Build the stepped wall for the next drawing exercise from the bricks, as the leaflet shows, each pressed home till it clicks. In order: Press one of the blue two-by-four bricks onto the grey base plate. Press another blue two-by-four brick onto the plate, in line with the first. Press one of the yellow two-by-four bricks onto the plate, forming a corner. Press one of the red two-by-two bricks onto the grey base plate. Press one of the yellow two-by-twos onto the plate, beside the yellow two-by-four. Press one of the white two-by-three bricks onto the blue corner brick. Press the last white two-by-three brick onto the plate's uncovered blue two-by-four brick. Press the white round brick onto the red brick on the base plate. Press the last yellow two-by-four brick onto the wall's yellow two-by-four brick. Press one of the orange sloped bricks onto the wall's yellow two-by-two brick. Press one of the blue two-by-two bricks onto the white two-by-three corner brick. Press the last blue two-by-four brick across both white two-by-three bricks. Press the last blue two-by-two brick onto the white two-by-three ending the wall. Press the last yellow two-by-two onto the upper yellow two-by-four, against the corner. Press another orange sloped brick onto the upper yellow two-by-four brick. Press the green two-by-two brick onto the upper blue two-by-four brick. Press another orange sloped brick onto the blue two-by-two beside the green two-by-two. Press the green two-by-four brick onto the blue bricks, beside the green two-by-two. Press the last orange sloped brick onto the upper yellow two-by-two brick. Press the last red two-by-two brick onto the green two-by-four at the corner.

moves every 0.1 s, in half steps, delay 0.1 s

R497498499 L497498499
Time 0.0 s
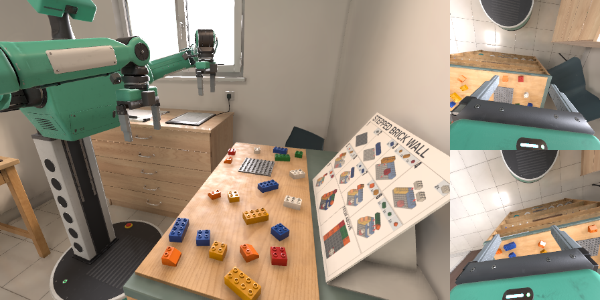C521 R441546401499600500537500593110e386502327 L481529497500600500537500593110e457488586

B503502501
B511508502
B522517505
B533525507
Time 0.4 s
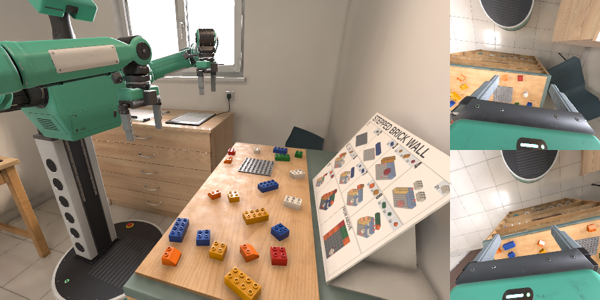C521 R445546402500600500536500593110e392502328 L484528498500600501536499593110e462487588

B542531509
B548535510
B551538511
B552539511
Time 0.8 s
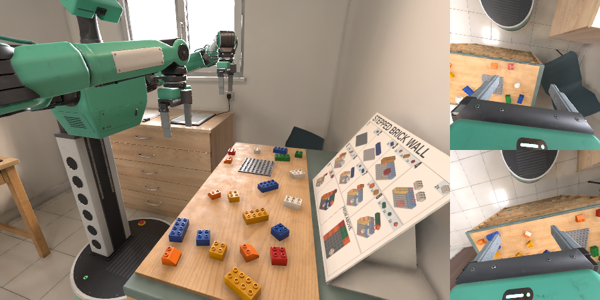C521 R472546412499600500534500594110e419503336 L508529509499600500533500594110e482488597

B548536511
B543532510
B535526508
B527520506
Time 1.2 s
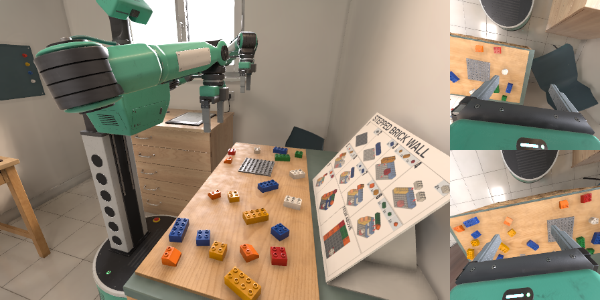C521 R496546422499600500531500595110e445502345 L530529521499600500531500595110e500487608

B516512503
hold
hold
hold
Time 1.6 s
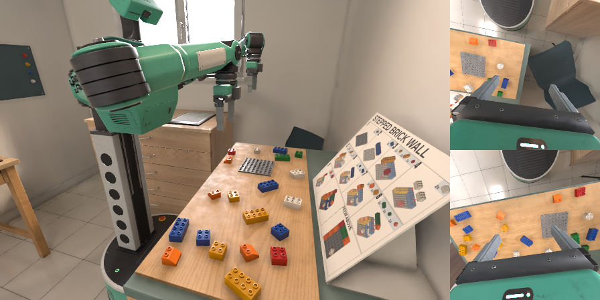C521 R501546424499600500531500595110e450502346 L534529523499600500530500595110e504487610

hold
hold
hold
hold
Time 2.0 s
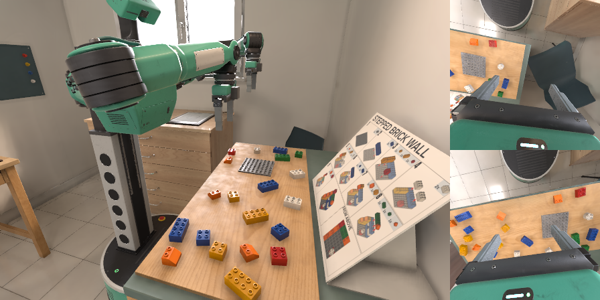C521 R500546424499600500531500595110e450502347 L534529523499600500530500595110e504488610

hold
R485498474499514498460 L513510482499502498460
R475502447499530498460 L531526465499504498460
R465516421501542497460 L543550446502506499460
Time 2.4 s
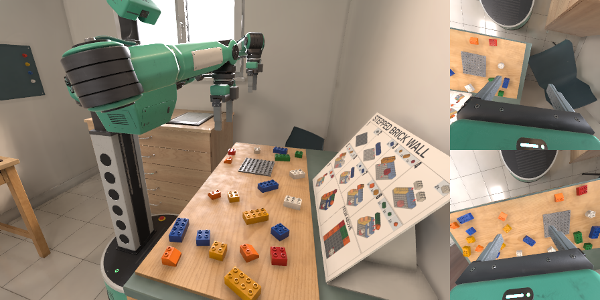C521 R498546419500600499540501592078e446503343 L537532519500600500531500595078e507488607

R458532409502550499466 L548568439502506499466
R453540405500552500500 L549580440499506498500e545520441
R454542406500552500500 L548582443499508498500e541524443
R455546408500554500500 L548584446499508498500e541528438
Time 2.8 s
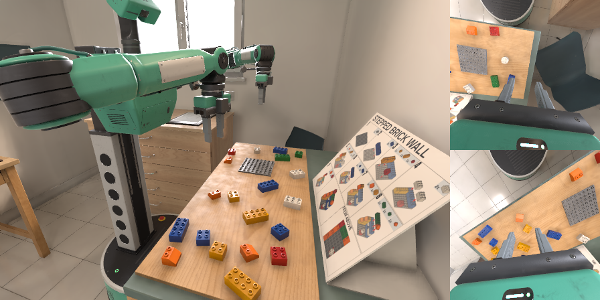C521 R489554400500600500570500571044e425508333 L547547507500600500536500593044e516492595

R456548410500554500500 L548586446499508498500e540536436
R456550410500552500500 L548584446499506498500e537538436
R457550412500552500500 L547586449499506498500e534536433
R458552413498552501500 L545588450499508498500
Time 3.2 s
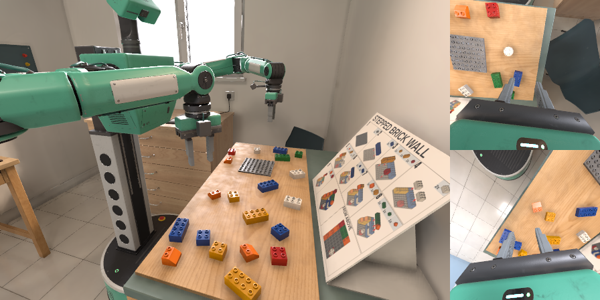C521 R481565381500600500592500540044e404513328 L557566496500600501540499591044e523499582

R458554413498554501500 L543588453499508498500
R459558415500554500500 L532578464500506500500
R462558420499552498500 L522560478499504498500
R469552437499542498500 L510532490
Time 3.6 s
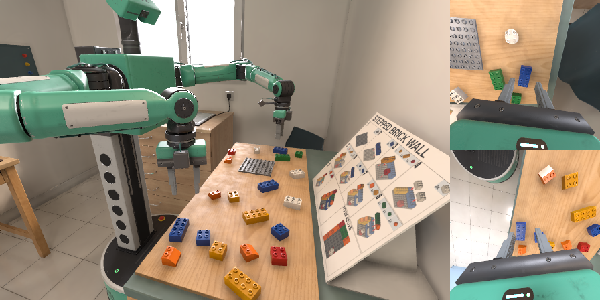C521 R472577363500600500600500502044e386516328 L564582488500600501545499589044e527507571

R478542460500532500500
R489524481500518500500 L499498503
R497508495
hold
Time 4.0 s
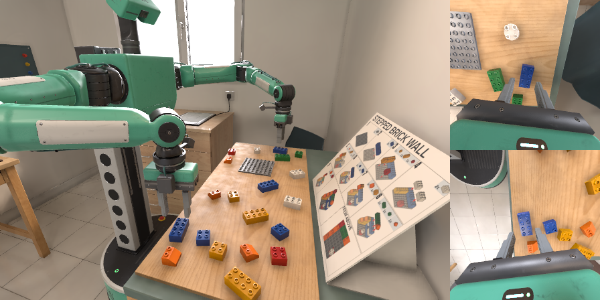C521 R470584357500600500599500487044e382516328 L565583487501600500545499589044e528508571

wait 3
R498496505
R498494505 L497496504
R498496505
hold
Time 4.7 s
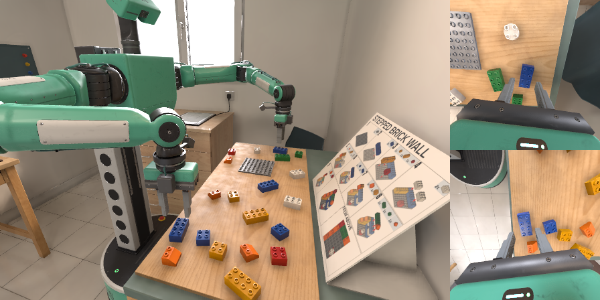C521 R470583357500600500599500487044e382516328 L565583487501600500545499589044e528508571

L499498503
hold
R499504503
R500524504
R500538504
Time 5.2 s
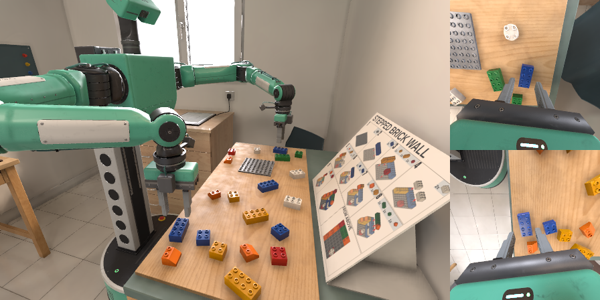C521 R470584357500600500599500487044e382516328 L565583487501600500545499589044e528508571

R500532504e515502498
R499524503e513498499
R499526503
R498530501
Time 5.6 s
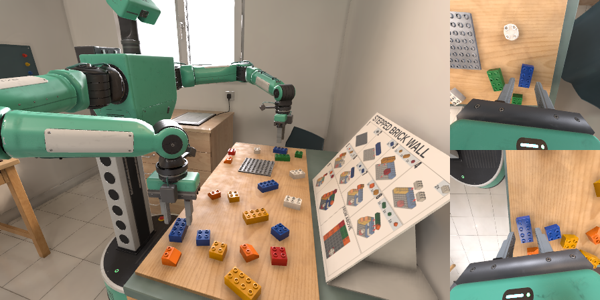C521 R470591358500600500599500487044e384517328 L565583487501600500545499589044e528508571

R498524501500502500500
R498514501
hold
R499498503
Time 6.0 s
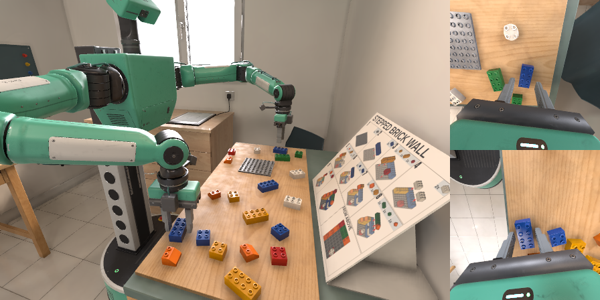C521 R470596358500600500599500486044e384518328 L565583487501600500545499589044e528508571

R499496503499500498460
R499496503500500500460
R499498503500500500468
hold
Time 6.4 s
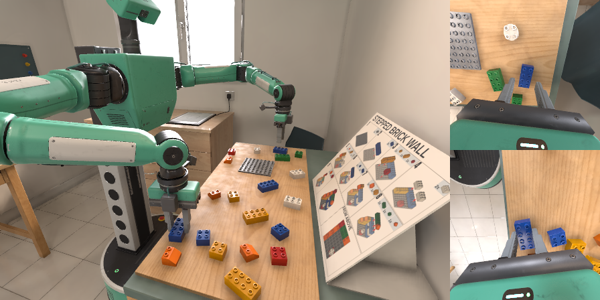C521 R470596358500600500599500486030e385518328 L565583487501600500545499589044e528508571

hold
hold
R509478520500488500500
R524460544500474500500
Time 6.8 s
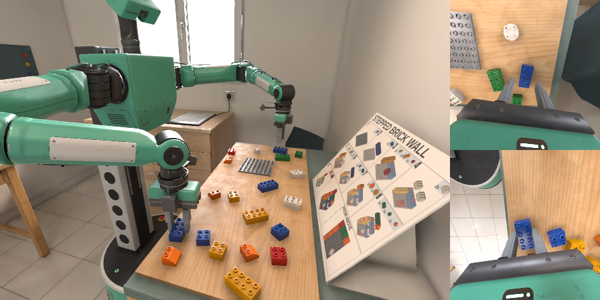C521 R470596358500600500599500487030e385518328 L565583487501600500545499589044e528508571

R542458571498464501500
R553466590498458501500
R558474600500454500500
R559480602500454500500e614500512
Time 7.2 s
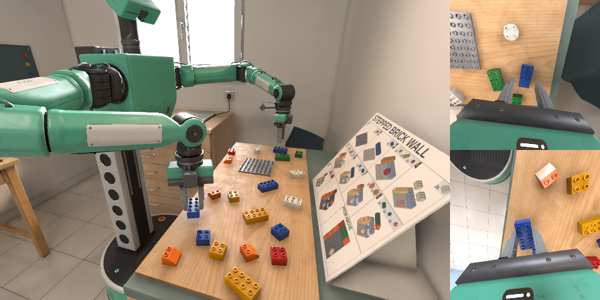C521 R481588376500600500598500519030e402519328 L565583488501600500545499589044e528508571

R558486600500456500500
R559488602500454500500
R559490605502454499500
R559492605502454499500
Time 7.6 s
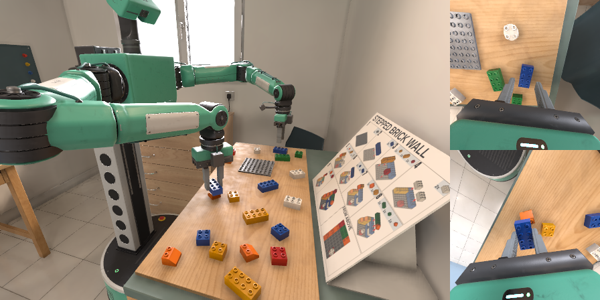C521 R492586394500600499589501546030e421519332 L565583488501600500545499589044e528508571

R559494602500454500500e612504549
R558496600499454498500e610498558
R559498602499454498500
R559502602502456499500
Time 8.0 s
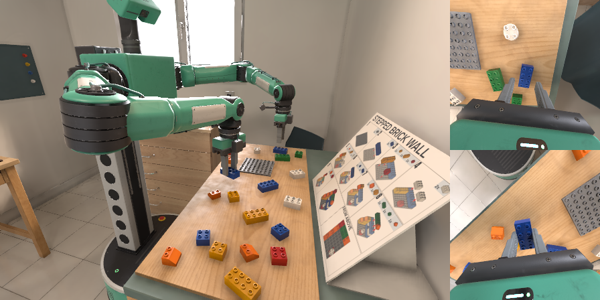C521 R506585418500600499566501575030e450520345 L565583488501600500545499589044e528508571

R560504599502456499500
R556510597500456500500
R544516579499462498500
R531520556501472497500
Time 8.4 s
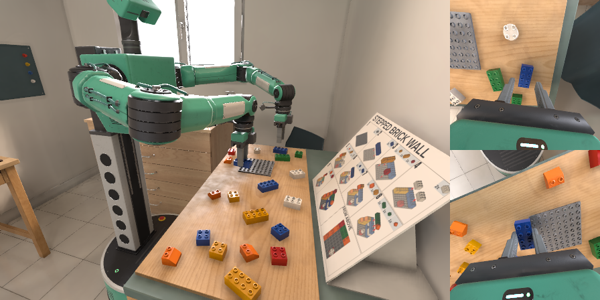C521 R518587437500600499540501592030e467522361 L565583488501600500545500589044e527508571

R516518528502486499500
R502512508
R497504499
hold
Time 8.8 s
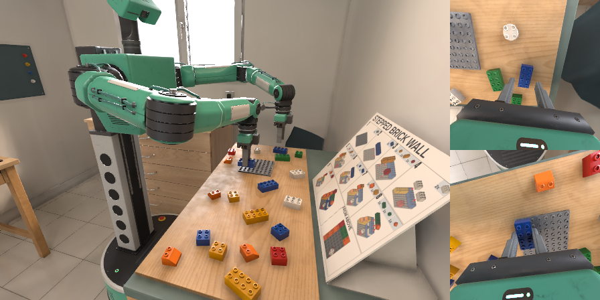C521 R520591441500600500534500594030e470524364 L565583488501600500545500589044e527508571

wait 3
R496498497
R495500496
hold
hold
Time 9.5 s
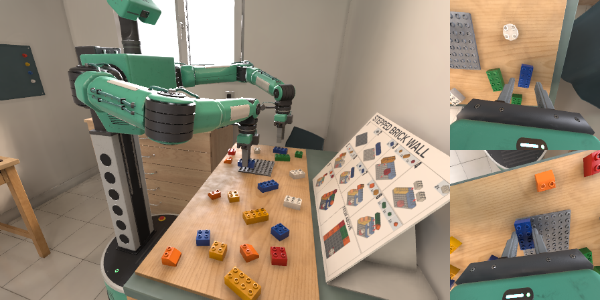C521 R520591441500600500534500594030e469524364 L565583488501600500545500589044e527508571

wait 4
R502506499
R503512498
R502512499
R499508498
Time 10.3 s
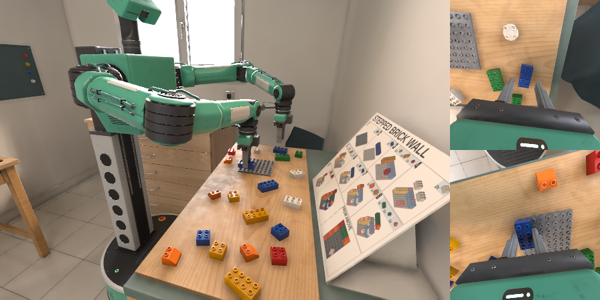C521 R521592440500600500534500594030e469525364 L565583488501600500545500589044e527508571

R497506499
R497508499 L498502501
R498510501 L500520500
R498516501 L504536500e503516489
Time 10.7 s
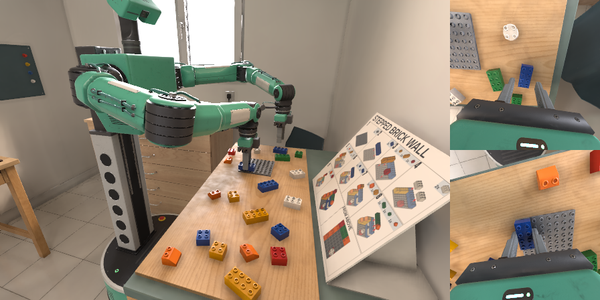C521 R521594440500600500534500594030e469526364 L565584488501600500545500589044e528509571

R498522501 L504538500e504514486
R497528499 L503528501500502500500
R497528499 L502528499
L502532499
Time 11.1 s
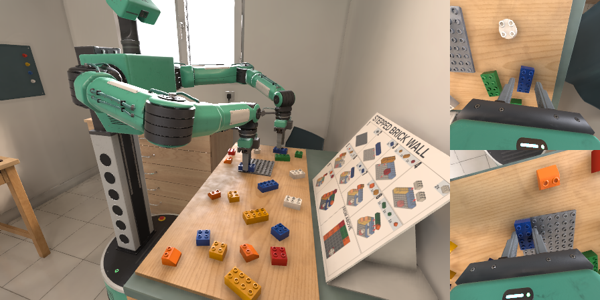C521 R521595440500600500534500594031e469526364 L565590488501600500545500589044e528511570

R497512499 L500528500
R497502499 L500516500
R497500499 L500506500
hold
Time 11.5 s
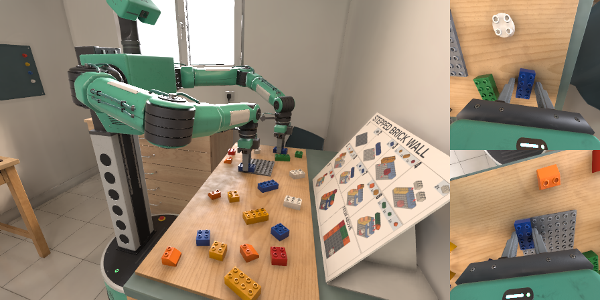C521 R521595440500600500534500594030e469526364 L566596488501600500546500589044e528514569

L496496500
L496496500500500500460
L497496499500500500460
L498498501500500500468
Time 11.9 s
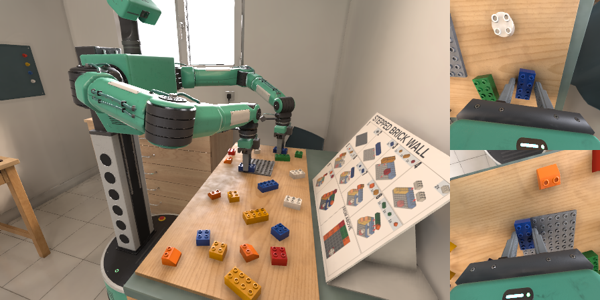C521 R521595440500600500534500594030e469526364 L566596488501600500546500589032e528514569

hold
hold
L497498499
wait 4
L498498497
hold
hold
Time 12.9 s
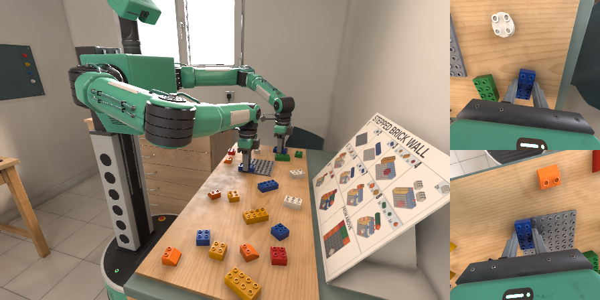C521 R521595440500600500534500594030e469526364 L566596488500600500546500589030e528514569

hold
R498500501500500500510
R498500501500500500507
hold
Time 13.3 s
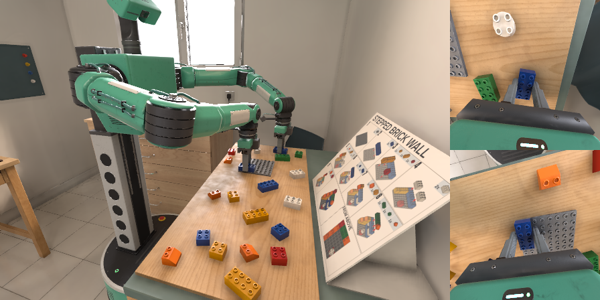C521 R521595440500600500534500594040e469526364 L566596487500600500546500589030e528514569

hold
R497478499 L495484496500498500500
R497442499 L488462486
R496428481500502500506 L477444467500496500500
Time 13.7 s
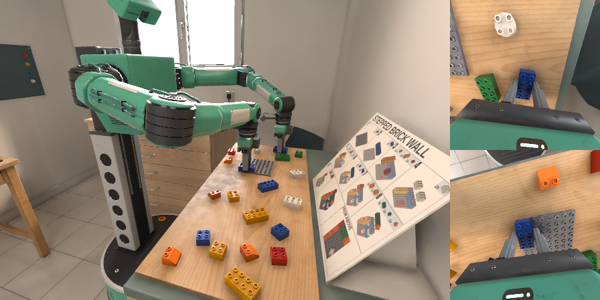C521 R521590440500600500534500594037e469524364 L565593486500600500545500589030e528512569

R491444448500504500500e471468464 L464442444500494500500e507474459
R486468414500508500500e450478443 L454452422500494500500e510476444
R486482393500510500500e438484438 L450462411500496500500e509482431
R486490389500512500500 L447476408500496500500e507490427
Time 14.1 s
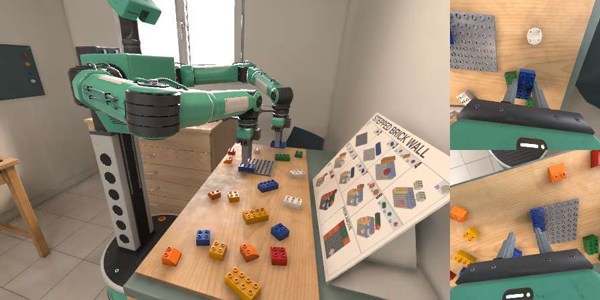C521 R519582425500600500538500592043e460518354 L557583472500600500542500591030e530507559

R486492389500512500500 L447482410500494500500e505492419
R484494390500510500500 L446490411500494500500
R484496390500510500500 L446494411500494500500
R486496389500512500500 L446502411498494501500
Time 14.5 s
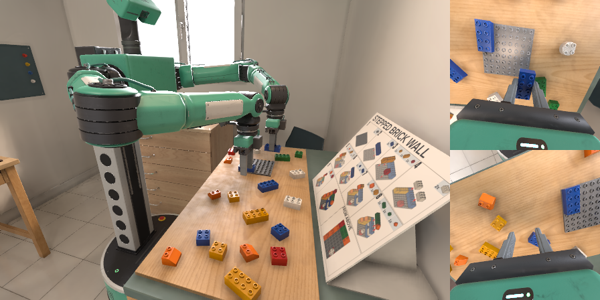C521 R516581401500600500546499589043e445517342 L546581453500600501538499593030e530506543

R484498390498512501500 L448508412498494501500e493514414
R484500390498510501500 L454516422e490510421
R486502389498510501500 L465522442499496498500e490512437
R485502391500512500500 L478524469e494518464
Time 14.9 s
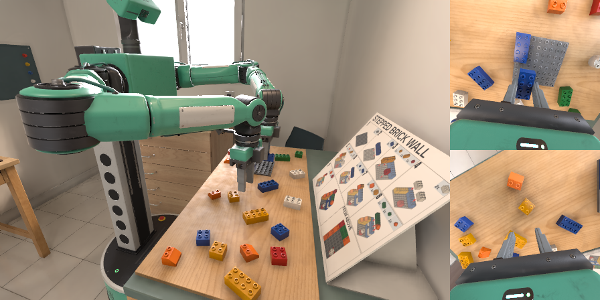C521 R513581378500600500552500585043e431517335 L537584436500600500534500594030e529508527

R488500392499512498500 L491516489
R486502393499510498500 L498508501
R485504391498510501500
R484506390498512501500
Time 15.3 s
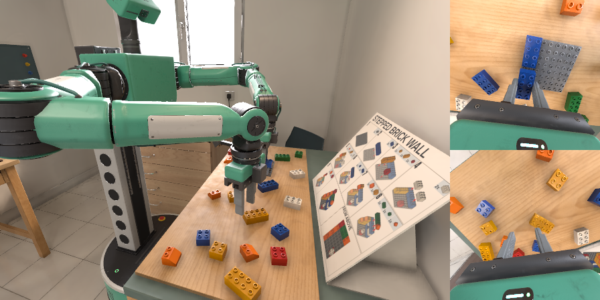C521 R511582354500600500559499581043e421517331 L536587435501600500534500594030e528510526

R485508391498512501500
R485508391499510498500e481500495
R485510391499510498500e486498496
R487514407500510500500
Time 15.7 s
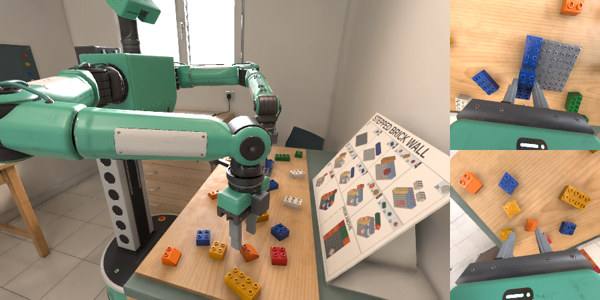C521 R508585331500600500565499576043e415517330 L536587435501600500534500594030e528510526

R490520428498508501500
R494516457
R497508483497502499500
R499498498499502498500
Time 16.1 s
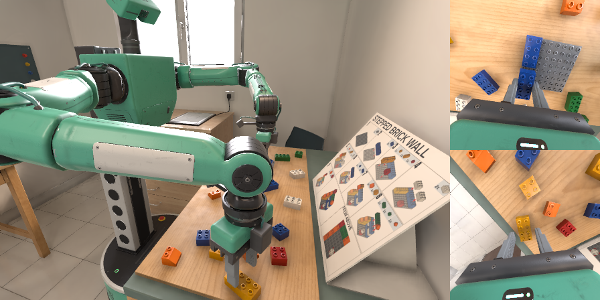C521 R506588320500600500568500573043e414518330 L536587435501600500534500594030e528510526

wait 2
R499498503
hold
R501498506 L500498504
hold
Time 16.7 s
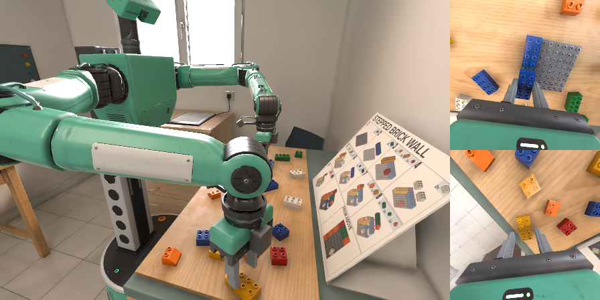C521 R506588320500600500569500573043e414518330 L536587435501600500534500594030e528510526

hold
hold
hold
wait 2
L499502503
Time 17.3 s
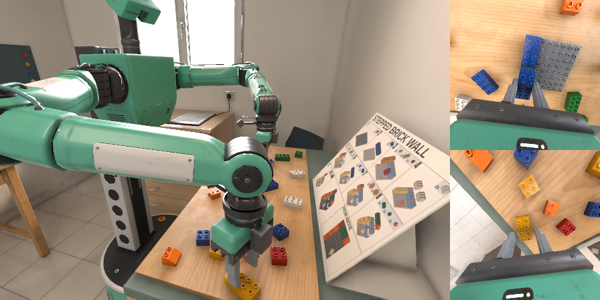C521 R507588321500600500569500573043e415518330 L536587435501600500534500594030e528510526

L499508503
L497518504
L497526504
L497524504
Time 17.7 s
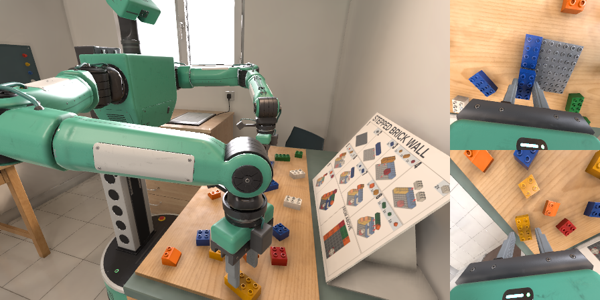C521 R507588321500600500569500573043e415518330 L536590435501600500534500594030e529512526

L497516504
L497508504500500500500
L497504504
L498504501
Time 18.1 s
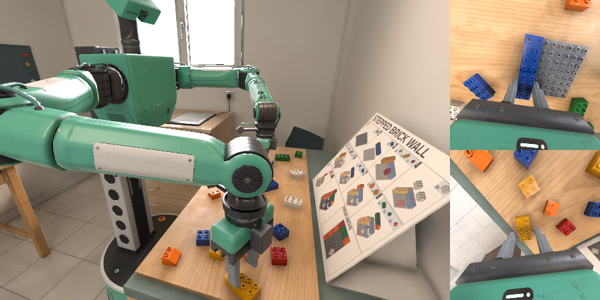C521 R507588321500600500569500573043e414518330 L536593435500600500534500594030e528514526

R499498503 L498506501
R497508502 L499510503
R496518500 L499516503
R497528499 L499522503
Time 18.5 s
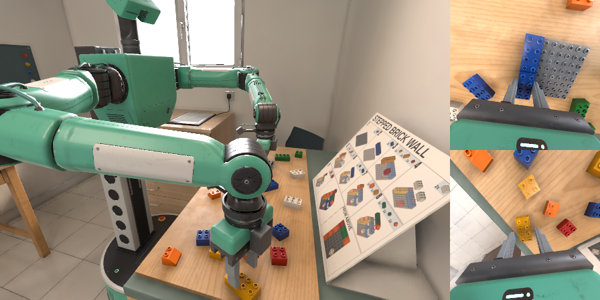C521 R506590321500600500569500573043e414519330 L536594435501600500534500594030e528514525

R500534500 L499528503
R503528501
R501518502500500500460
R501506502500500500460 L497512504
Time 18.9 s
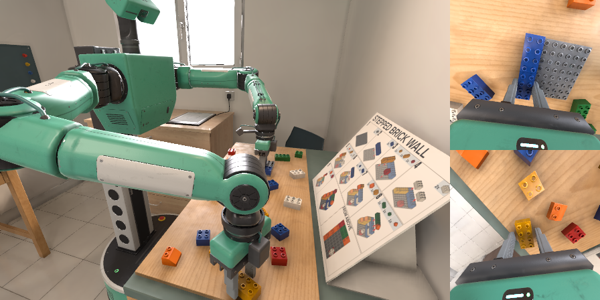C521 R506596320500600500568500573031e416521330 L536595435501600500534500594030e528515525

R500500500500500500469 L497502504
L497500504
hold
hold
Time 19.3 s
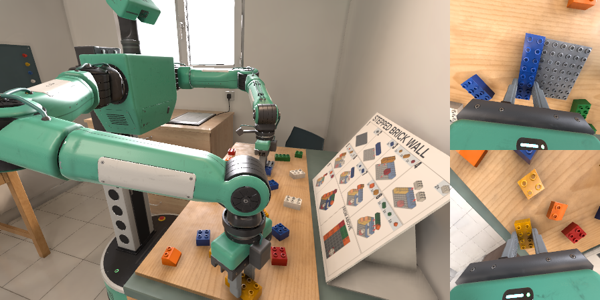C521 R507596320500600500568500573030e415521330 L536595435501600500534500594030e528515525

L497500504501500502510
L497500504501500502507
hold
hold
R497490504 L498476501e501484497
